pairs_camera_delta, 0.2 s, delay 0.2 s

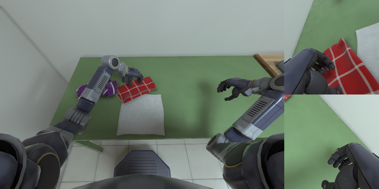R 427 -1 575, 1 55 83, -22 -81 54, 39, tips 15 19 124, 21 73 126, 4 73 125, -13 74 122, -28 75 110. L -43 -71 718, 0 56 83, -89 37 -25, 43, tips 15 -18 125, 21 -75 126, 4 -76 125, -12 -76 121, -28 -78 109. Base. Head 0 56. Camera 1410, 0 -56 -83

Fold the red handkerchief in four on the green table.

R: position x=-81 y=-24 z=+20 rotation rx=-0.2 ry=-1.6 rz=-2.1 grip=-12 thumb thumb_x=+0 thumb_y=+6 thumb_z=-1 index index_x=+0 index_y=-5 index_z=-1 middle middle_x=+0 middle_y=-3 middle_z=+0 ring ring_x=+0 ring_y=-2 ring_z=+0 little little_x=+0 little_y=-2 little_z=+0 | L: position x=-15 y=-5 z=-7 rotation rx=-0.1 ry=+0.0 rz=+0.0 grip=-6 thumb thumb_x=+0 thumb_y=-3 thumb_z=-1 index index_x=+0 index_y=+2 index_z=+0 middle middle_x=+0 middle_y=+2 middle_z=-1 ring ring_x=+0 ring_y=+2 ring_z=+0 little little_x=+0 little_y=+1 little_z=+0 | base forward=+0 left=+0 turn_left=+0.0
